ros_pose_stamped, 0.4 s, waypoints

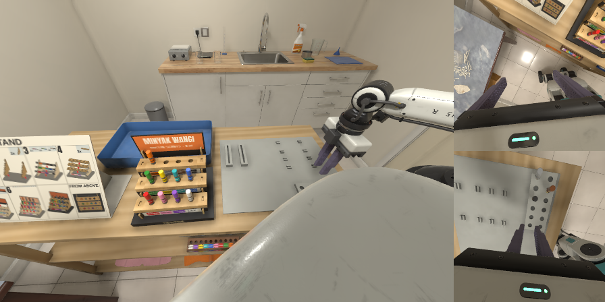R 203 -518 142, 0 1 -100, -84 55 0, 28. L 380 330 324, 0 0 -100, 0 -100 0, 128. Base. Head -37 45. Camera 135 -49 559, 56 -43 -71, -60 -80 0
right_pose: {position: {x: 0.2029, y: -0.5185, z: 0.1419}, orientation: {x: -0.476, y: 0.880, z: 0.002, w: 0.004}}
right_gripper: {position: 0.0276}
left_pose: {position: {x: 0.3800, y: 0.3302, z: 0.3238}, orientation: {x: 1.000, y: 0.001, z: 0.000, w: 0.001}}
left_gripper: {position: 0.1280}
base: {forward: 0.0000, left: 0.0000, turn_left: 0.000}
head: {pan: -0.647, tilt: 0.786}

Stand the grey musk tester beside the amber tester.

right_pose: {position: {x: 0.1170, y: -0.6369, z: 0.1165}, orientation: {x: -0.476, y: 0.880, z: -0.001, w: 0.002}}
left_pose: {position: {x: 0.3801, y: 0.3301, z: 0.3241}, orientation: {x: 1.000, y: 0.001, z: 0.000, w: 0.000}}
base: {forward: -0.0002, left: -0.0001, turn_left: 0.000}
